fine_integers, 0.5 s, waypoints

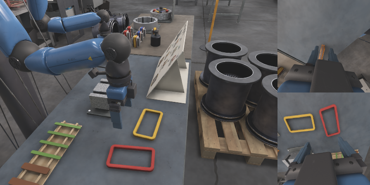R 529 -307 168, 0 0 -100, -13 -99 0, 94. L 316 314 78, 0 -1 -100, -93 -36 0, 36. Base. Camera 640 -744 583, -10 79 -60, 99 11 -3
52880,-30678,16784,31338,-2096,-44,9400,31577,31403,7823,25921,-17681,91,3571,0,0,0

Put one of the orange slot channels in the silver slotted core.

52956,-30648,16759,31334,-2094,-51,9400,31518,31649,2628,25836,-17915,38,3571,14,8,2
